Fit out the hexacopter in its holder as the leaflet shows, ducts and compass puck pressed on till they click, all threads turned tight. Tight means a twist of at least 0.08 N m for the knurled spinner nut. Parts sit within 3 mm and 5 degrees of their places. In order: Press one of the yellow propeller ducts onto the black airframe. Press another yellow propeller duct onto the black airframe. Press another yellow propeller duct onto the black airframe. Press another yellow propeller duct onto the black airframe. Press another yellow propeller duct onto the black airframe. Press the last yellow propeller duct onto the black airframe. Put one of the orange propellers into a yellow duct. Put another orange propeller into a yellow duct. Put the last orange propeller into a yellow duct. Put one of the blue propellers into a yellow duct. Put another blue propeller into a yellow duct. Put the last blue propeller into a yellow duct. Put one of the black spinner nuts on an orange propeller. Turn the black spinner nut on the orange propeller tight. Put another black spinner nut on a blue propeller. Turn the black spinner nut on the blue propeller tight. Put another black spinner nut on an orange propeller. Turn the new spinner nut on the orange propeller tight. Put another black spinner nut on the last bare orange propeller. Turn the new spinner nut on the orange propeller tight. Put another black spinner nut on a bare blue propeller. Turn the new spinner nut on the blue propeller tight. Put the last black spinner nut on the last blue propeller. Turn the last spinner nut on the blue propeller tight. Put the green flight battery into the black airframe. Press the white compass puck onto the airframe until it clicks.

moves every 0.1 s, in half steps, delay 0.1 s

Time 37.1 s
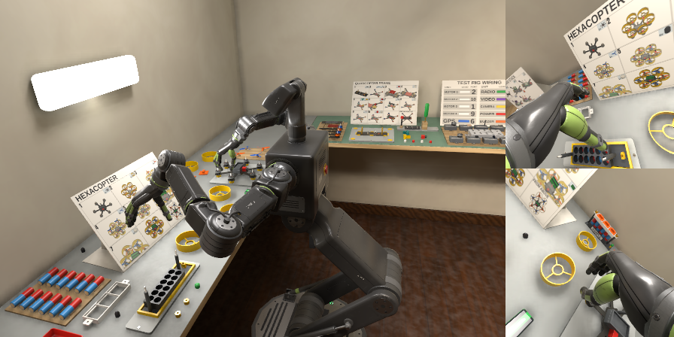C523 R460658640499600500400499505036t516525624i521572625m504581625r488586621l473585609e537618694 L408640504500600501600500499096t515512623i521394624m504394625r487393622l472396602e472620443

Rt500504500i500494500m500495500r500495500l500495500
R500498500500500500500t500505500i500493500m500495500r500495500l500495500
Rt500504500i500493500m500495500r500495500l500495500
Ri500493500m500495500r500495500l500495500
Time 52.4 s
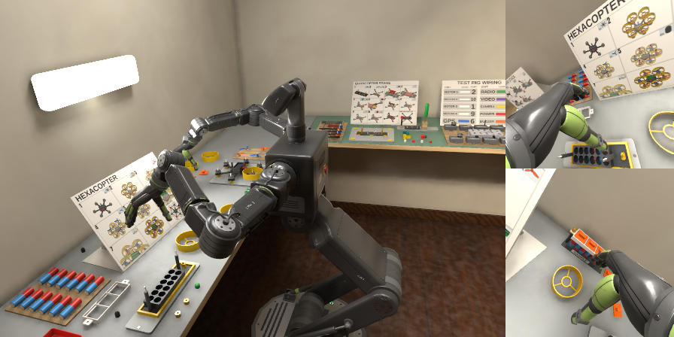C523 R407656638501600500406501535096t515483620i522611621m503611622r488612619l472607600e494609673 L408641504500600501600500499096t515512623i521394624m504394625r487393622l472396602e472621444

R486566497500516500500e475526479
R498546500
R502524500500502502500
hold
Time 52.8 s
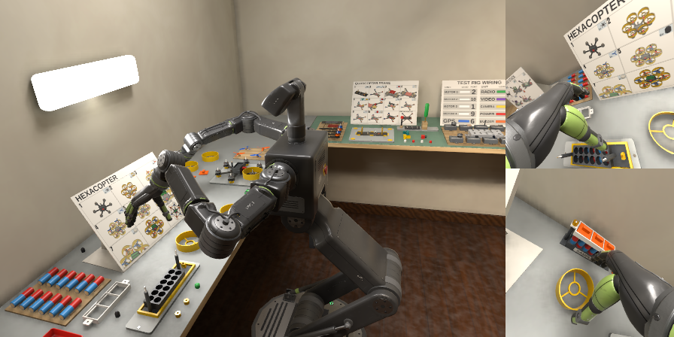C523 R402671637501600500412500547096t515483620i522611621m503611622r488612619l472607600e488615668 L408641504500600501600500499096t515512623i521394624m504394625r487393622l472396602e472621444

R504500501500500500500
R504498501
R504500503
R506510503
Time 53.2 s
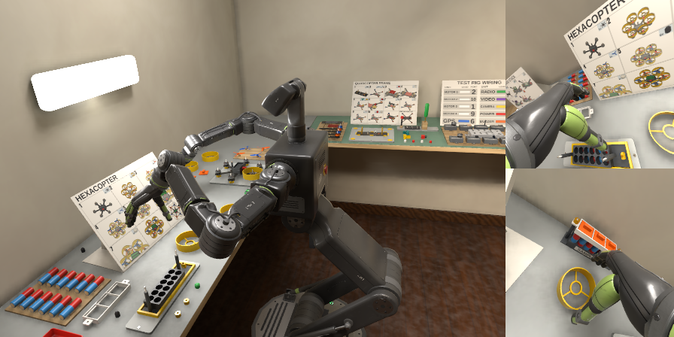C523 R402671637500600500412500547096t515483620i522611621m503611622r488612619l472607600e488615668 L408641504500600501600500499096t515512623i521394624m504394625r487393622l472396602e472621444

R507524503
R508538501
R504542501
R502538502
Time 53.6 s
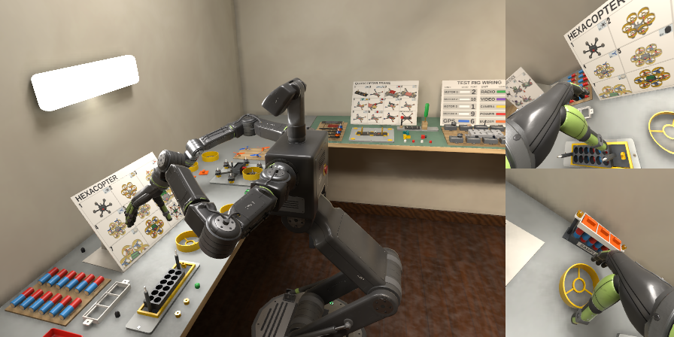C523 R403678637500600500412500547096t515483620i522611621m503611622r488612619l472607600e488618668 L408641504500600501600500499096t515512623i521394624m504394625r487393622l472396602e472621444

R502528502
R504514501
hold
hold
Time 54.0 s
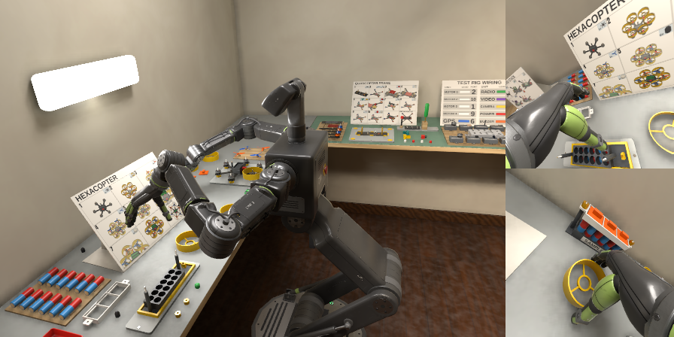C523 R403683637500600500412500547096t515483620i522611621m503611622r488612619l472607600e488622668 L408641504500600501600500499096t515512623i521394624m504394625r487393622l472396602e472621444

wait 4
R504496503
hold
hold
hold
Rt500505503i500495503m501496503r500496503l500494504
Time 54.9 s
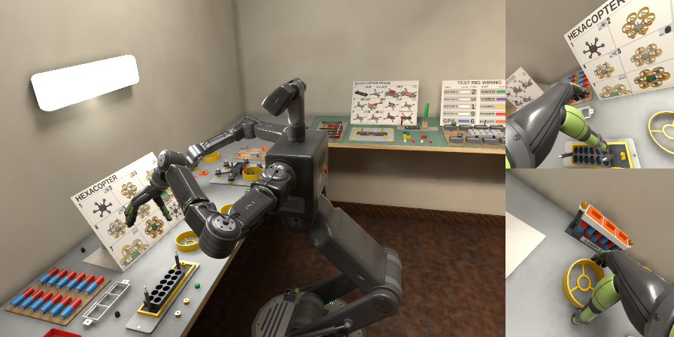C523 R403683638500600500412500547096t515483620i522611621m503611622r488612619l472607600e488621668 L408641504500600501600500499096t515512623i521394624m504394625r487393622l472396602e472621444

hold
Rt500505502i499494503m500495502r500495502
Rt500506502i499494502m500494501r500493501l500496502
Ri500499500l500496502
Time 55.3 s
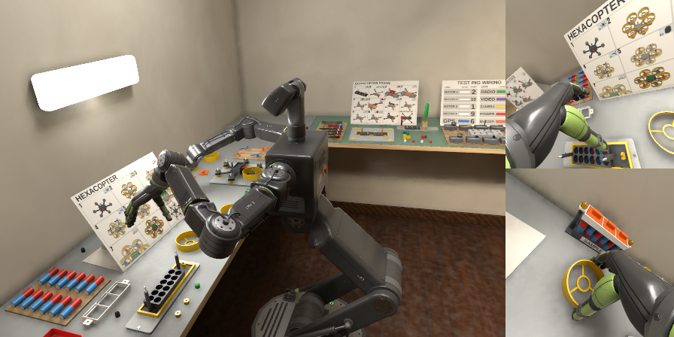C523 R403683638500600500412500547096t515488623i521606624m504606625r488607621l472601604e488621668 L408641504500600501600500499096t515512623i521394624m504394625r487393622l472396602e472621444

Rt500498499m500494500r500495500
Rt500498499i500502499m500495500r500496500
Ri500502499m500495500r500496500l500498501
Ri500502499m500495500r500495500
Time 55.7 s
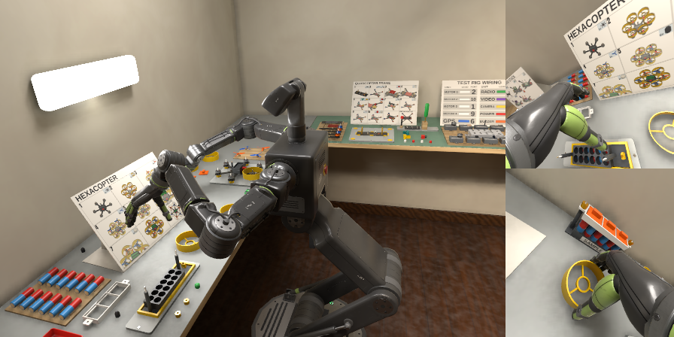C523 R403683638500600500412500547096t515487622i521606624m504600625r488600622l472597606e488621668 L408641504500600501600500499096t515512623i521394624m504394625r487393622l472396602e472621444

Rt500507502m499500500r500499500l500502499
Rt500520504i500495501m500498500
Rt500530504i500489503m500495500
Rt500533502i499486503m501488500
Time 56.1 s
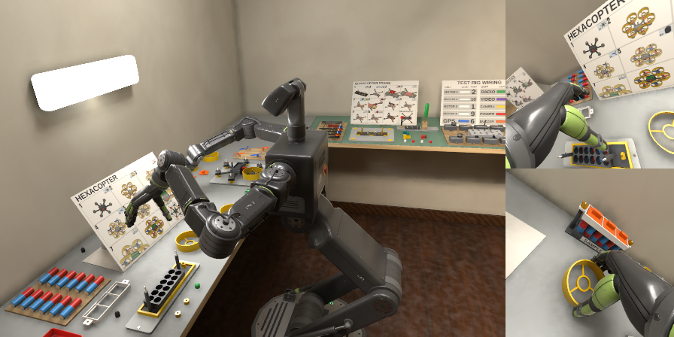C523 R403683638500600500412500547094t516494624i521605624m503602625r488598622l472597606e488621668 L408641504500600501600500499096t515512623i521394624m504394625r487393622l472396602e472621444

Rt500528502i499486504m501483501
hold
hold
R504474501e502480500
R506448503
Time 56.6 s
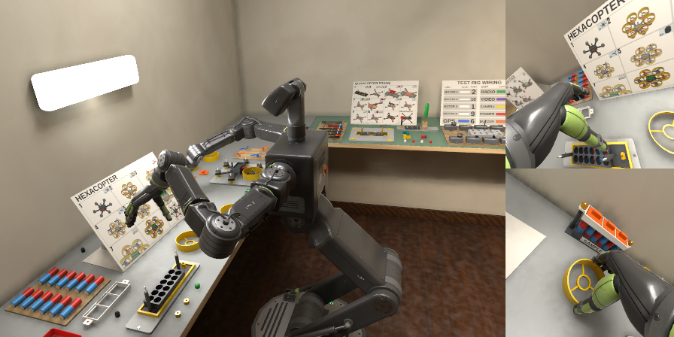C523 R403683638500600500412500547093t515496625i521605624m503602625r488598622l472598606e488621668 L408641504500600501600500499096t515512623i521394624m504394625r487393622l472396602e472621444

R513420507
R526410513500498500500
R550416528500496500500
R572436540500496500500e562466548
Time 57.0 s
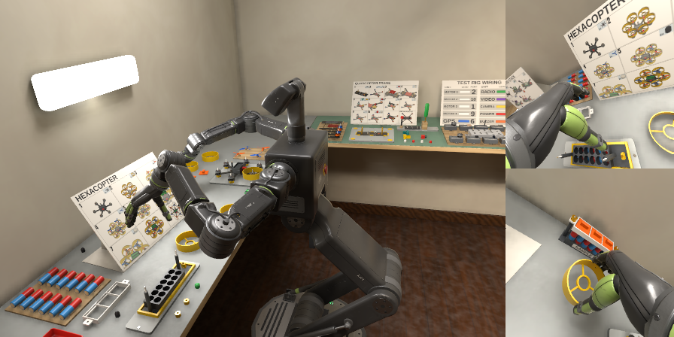C523 R406668639500600500412500547093t515495625i521605624m503602625r488598622l472598606e492613671 L408641504500600501600500499096t515512623i521394624m504394625r487393622l472396602e472621443

R587460547498496500500e581478558
R594482550e587494557
R596494553500496500500e594506554
R598498553t499528502i499486503e601510549
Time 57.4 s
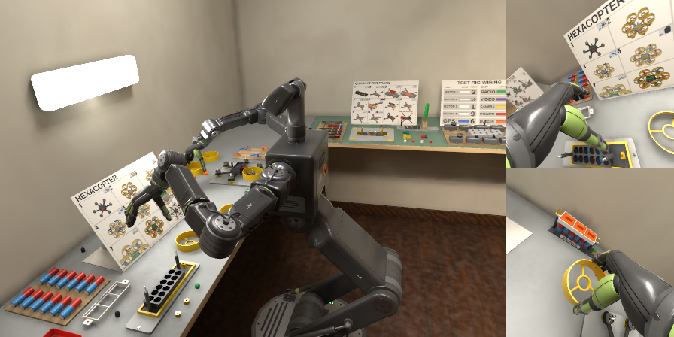C523 R423658649500600500411500545093t515495625i521605624m503602625r488598622l472598606e508609683 L408641504500600501600500499096t515512623i521394624m504394625r487393622l472396602e472621444

R596500553500496498500e602514542
R596500553500496498500e608518534
R596498553500496500500e611520525
R598500553e615522515
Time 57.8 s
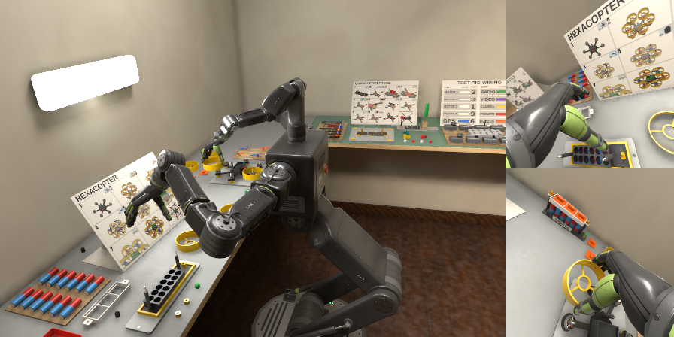C523 R444658660499600501409499542093t514495625i521604624m503601625r488598622l472598606e531612693 L408641504500600501600500499096t515512623i521394624m504394625r487393622l472396602e472621443

R596500551500496498500
R594500552
R594498552500496500500
R594498552
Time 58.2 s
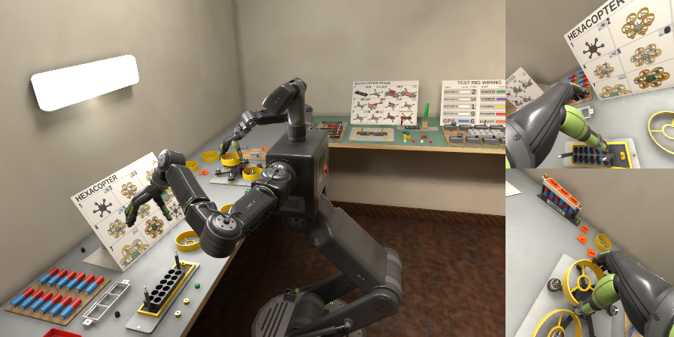C523 R465658672499600501408499540093t514495625i521604624m503601625r488598622l472598606e557618695 L408640504500600501600500499096t515512623i521394624m504394625r487393622l472396602e472621443

R594500552500496500500
R592502550
R587512547500498498500t501527502
R573522542500496498500e576538453
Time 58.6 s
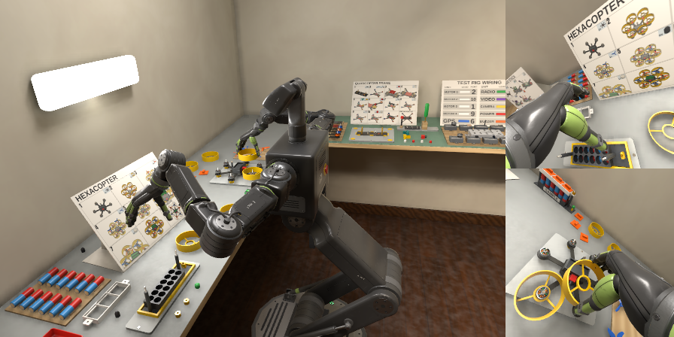C523 R486658684499600501407498537093t514495625i521604624m503601625r488598622l472598606e583627687 L408640504500600501600500499096t515512623i521394624m504394625r487393622l472396602e472621443

R545534529
R518538512
R504526503
hold
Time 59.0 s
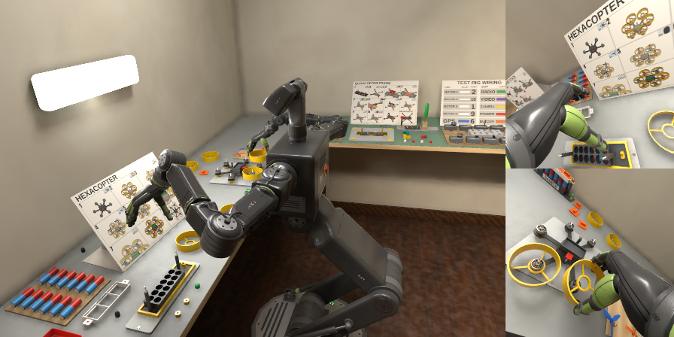C523 R498666690499600501407499536093t514495625i521604624m503601625r488598622l472598606e595632679 L409640504500600501600500499096t515512623i521394624m504394625r487393622l472396602e472621444

hold
hold
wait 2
R496500499
hold
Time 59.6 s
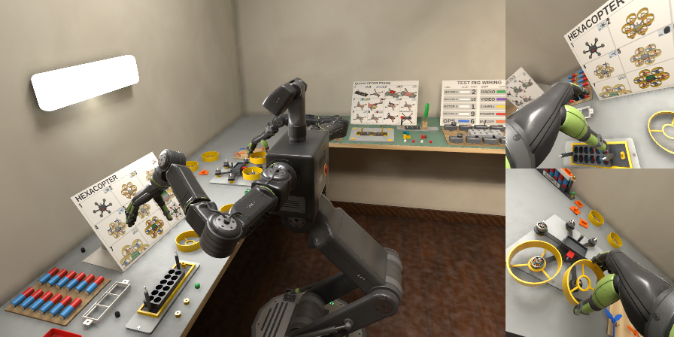C523 R498666690500600501407499536093t514495625i521604624m503601625r488598622l472598606e595632679 L408640504500600501600500499096t515512623i521394624m504394625r487393622l472396602e472621444

hold
hold
R498512500498500500500
R496522499496500499500
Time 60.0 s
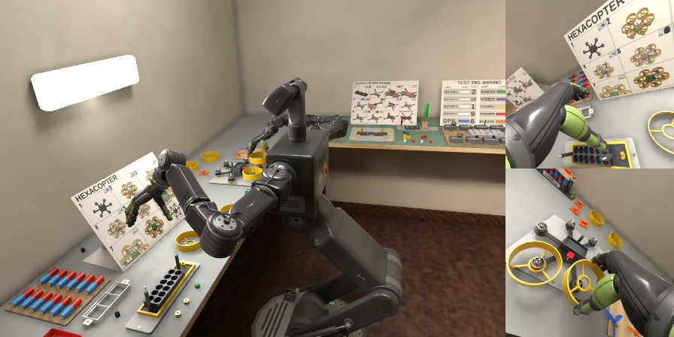C523 R497668690500600501407499536093t514495625i521604624m503601625r488598622l472598606e595632680 L408640504500600501600500499096t515512623i521394624m504394625r487393622l472396602e472621444

R496522501
R498518502
R498516500
R500514498
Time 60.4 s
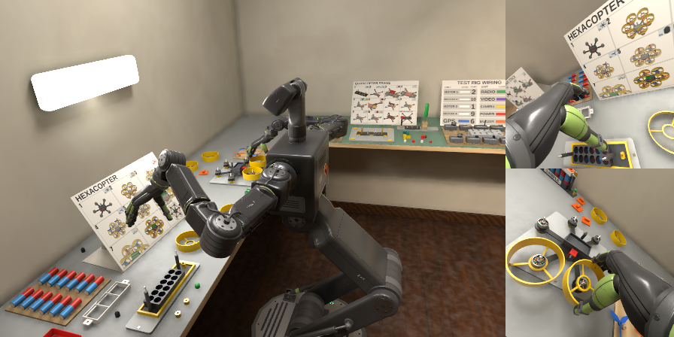C523 R497672690500600500407500536093t514495625i521604624m503601625r488598622l472598606e595631680 L408640504500600501600500499096t515512623i521394624m504394625r487393622l472396602e472621444

R500508500
R500508500t501526502i498486503
hold
hold
R502502500
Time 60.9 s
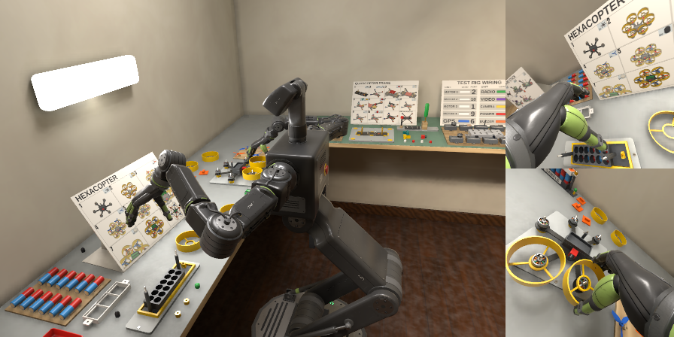C523 R496672690500600500407500536093t514495625i521604624m503601625r488598622l472598606e595631680 L409640504500600501600500499096t515512623i521394624m504394625r487393622l472396602e472621444

R502494500
R500486502
R498484500
R498490500
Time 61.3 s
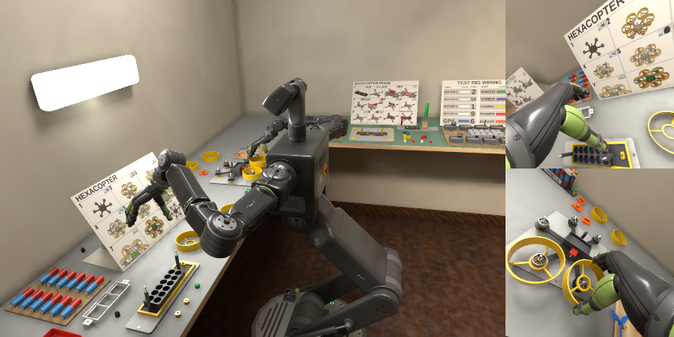C523 R497671690500600500407500536093t515495625i520604624m503601626r488598622l472598606e595631680 L408640504500600501600500499096t515512623i521394624m504394625r487393622l472396602e472621444

hold
hold
R500498500t500525502m502483501
hold
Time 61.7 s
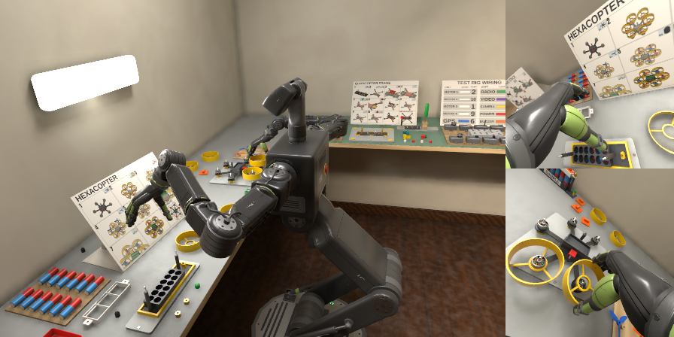C523 R497670690500600500407500536093t515495625i520604624m503601626r488598622l472598606e595631680 L408640504500600501600500499096t515512623i521394624m504394625r487393622l472396602e472621444

hold
R498498500502500500500
R498504500
R500512500e500506498
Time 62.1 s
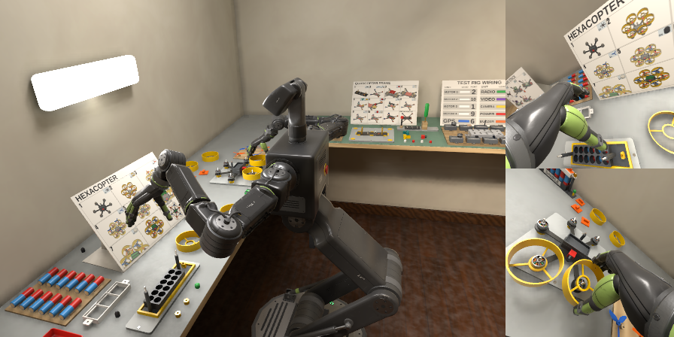C523 R497670690500600501407499536093t515495625i520604624m504601626r488598622l472598606e595631680 L408640504500600501600500499096t515512623i521394624m504394625r487393622l472396602e472621444

R500516500e500508498
R500514500
R500510500
hold
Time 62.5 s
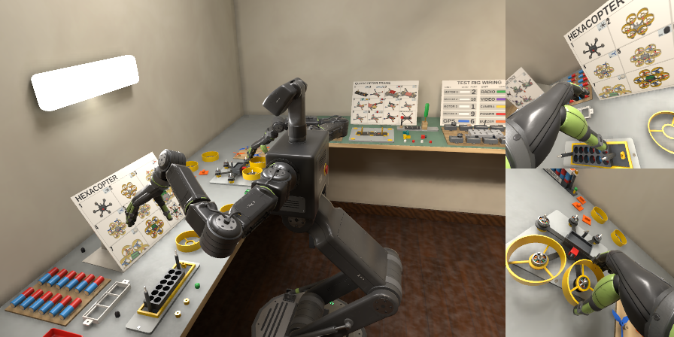C523 R497673690500600501407500536093t515495625i520604624m504601626r488598622l472598606e595632679 L408640504500600501600500499096t515512623i521394624m504394625r487393622l472396602e472621444

hold
hold
R498504500
R498510500
R500514500
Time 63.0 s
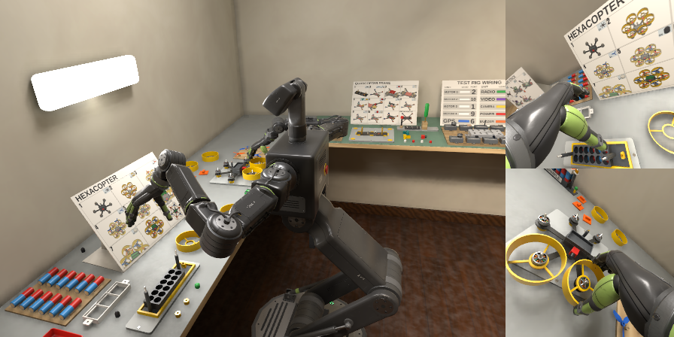C523 R497675690500600501407500536093t515494625i520604624m504601626r488598622l472598606e595632679 L408640504500600501600500499096t515512623i521394624m504394625r487393622l472396602e472621444

R500516500
R498514500
R500516500
R500522500
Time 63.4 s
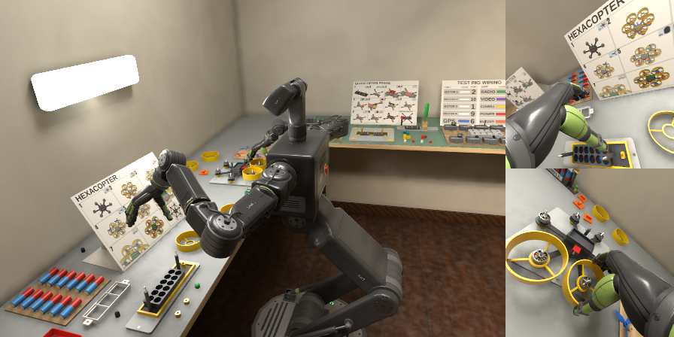C523 R497676690499600501407499536093t514494624i520603625m504601626r488598622l472598606e595632679 L409640504500600501600500499096t515512623i521394624m504394625r487393622l472396602e472621444

R500528500
Rt502533501i500489502m500490499
hold
hold
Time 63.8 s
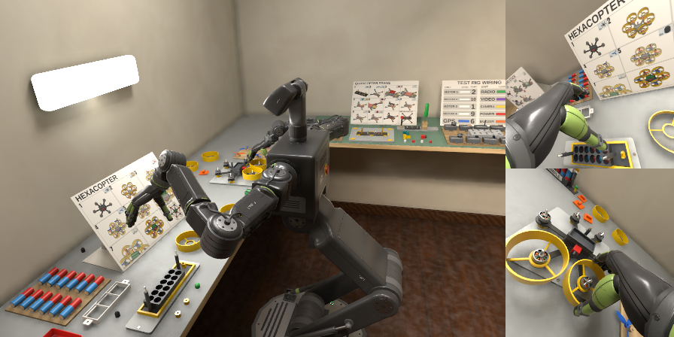C523 R497677690498600502407498536092t514495624i520603624m503601625r488598622l472598606e596632679 L409640504500600501600500499096t515512623i521394624m504394625r487393622l472396602e471621444

hold
R500528502
R500532502
hold
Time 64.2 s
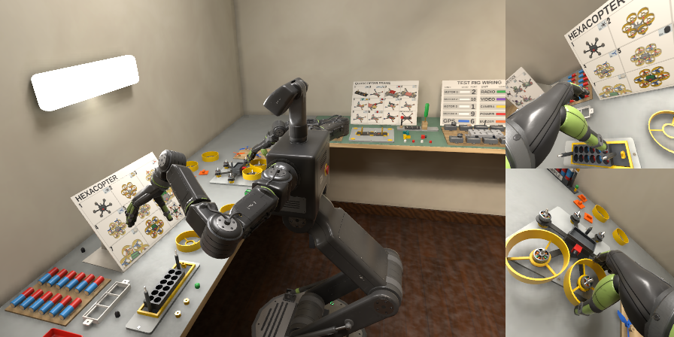C523 R497678690498600502407498536093t513495624i520604624m503601624r488598622l472598606e596632679 L409640504500600501600500499096t515512623i521394624m504394625r487393622l472396602e471621444

hold
R500514502
R500502502t502524502i500491502m501492501l500501500
R498502502t500508501i500497501m500497500
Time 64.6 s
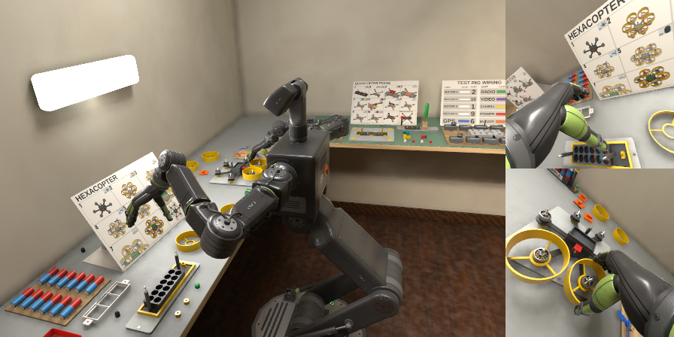C523 R497678690499600501407498536093t514495624i520604624m503602624r488598622l472598606e596631679 L409641504500600501600500499096t515512623i521394624m504394625r487393622l472396602e471621444

R498502500t499499500i500501500m500501500r500501500
Rt499497500i500503500m500503500r500504500l500502499
Rt500496499i500504499m500505500r500506500l500504498
Rt501492497i500506497m501509498r500510498l500507496
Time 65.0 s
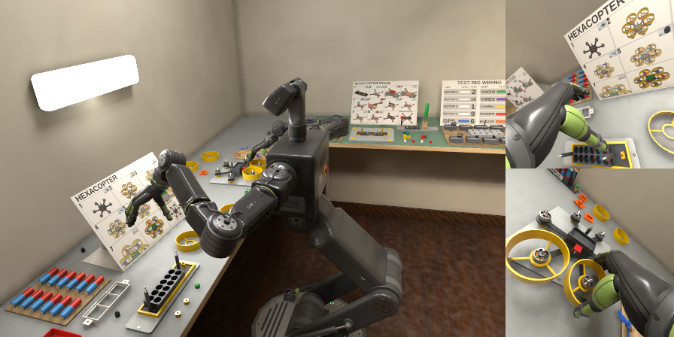C523 R497678690499600501407499536096t513490623i520608623m502604624r488601622l472599605e596631679 L408640504500600501600500499096t515512623i521394624m504394625r487393622l472396602e472621444

Rt502492497i500504498m501505499
Rt502495498i500501499l500504497
Rt501499500i500498501l499504497
Rt500501500l499504497
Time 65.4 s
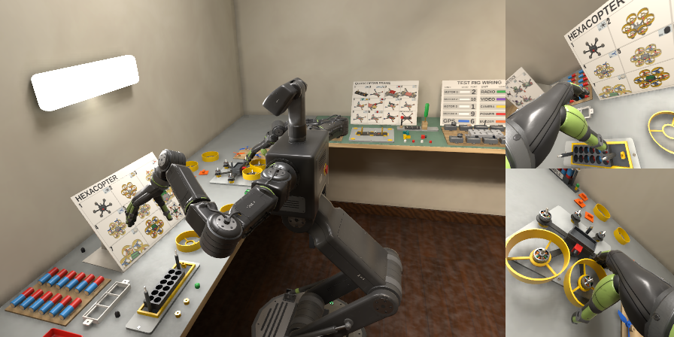C523 R497678690500600501407500536096t515483621i520611621m503610623r488609620l473604602e595631679 L408640504500600501600500499096t515512623i521394624m504394625r487393622l472396602e472621443

Ri501498501
Rt500501500l499504497
Rl499504497
R500494500
R500474502
R498450500500498500500t500498499i500502499m501501499r500502499l499504497e495506503
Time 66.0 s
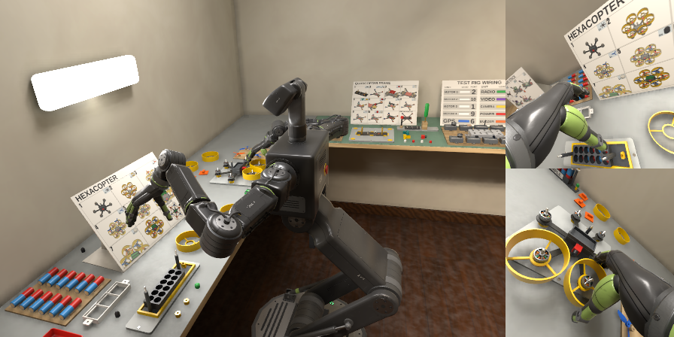C523 R497677690500600501407500536096t515485621i521609622m503610623r488609620l472605602e595631679 L408640504500600501600500499096t515512623i521394624m504394625r487393622l472396602e472621444

R495424493500488498500e488506510
R491408482500478498500r500502499e474498518
R479412459500472500500m500501500l499504497
R469428437500468500500
